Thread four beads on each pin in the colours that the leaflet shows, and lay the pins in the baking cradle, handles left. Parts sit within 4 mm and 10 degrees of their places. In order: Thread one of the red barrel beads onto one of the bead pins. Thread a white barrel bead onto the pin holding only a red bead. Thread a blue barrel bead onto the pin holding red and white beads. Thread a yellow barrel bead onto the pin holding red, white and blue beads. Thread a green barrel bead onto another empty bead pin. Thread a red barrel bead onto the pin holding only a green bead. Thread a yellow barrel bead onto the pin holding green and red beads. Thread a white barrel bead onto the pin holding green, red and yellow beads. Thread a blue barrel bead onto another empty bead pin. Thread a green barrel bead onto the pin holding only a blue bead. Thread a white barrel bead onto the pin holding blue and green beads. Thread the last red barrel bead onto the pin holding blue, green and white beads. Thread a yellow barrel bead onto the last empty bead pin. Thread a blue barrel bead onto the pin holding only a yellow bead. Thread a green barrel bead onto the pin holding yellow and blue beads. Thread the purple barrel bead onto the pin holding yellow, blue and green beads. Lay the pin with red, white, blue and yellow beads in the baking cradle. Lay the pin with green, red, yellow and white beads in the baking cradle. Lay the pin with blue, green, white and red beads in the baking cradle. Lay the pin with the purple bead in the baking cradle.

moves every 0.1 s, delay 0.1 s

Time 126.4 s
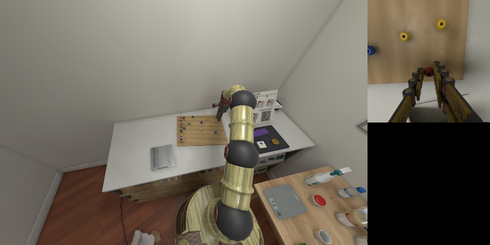C551 R582716441500600501496499600020e565588353 E489551

R454479479
R454481479
R454481479
R454481479
R454480479
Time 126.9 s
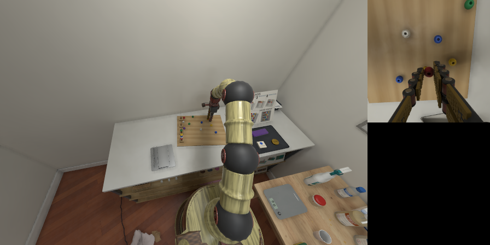C551 R558706430501600501496499600020e552573345 E489551

R454480479
R454480479
R454481479
R454481480
R454481480
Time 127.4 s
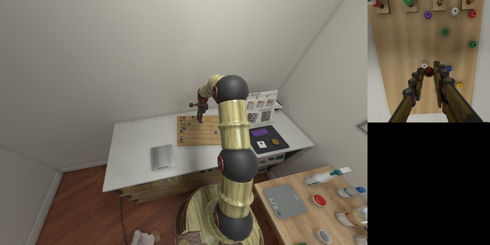C551 R533696420501600501496499600020e540562335 E489551

R454481480
R454483482
R454485485
R459489491
R468493496
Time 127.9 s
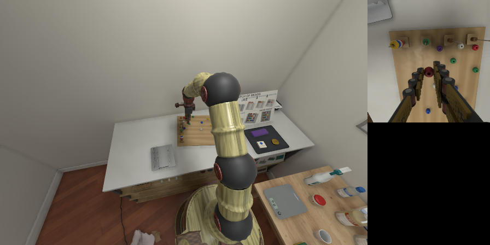C551 R508687410501600500496500600020e529555327 E489551

R483497498
hold
R502498499
hold
hold
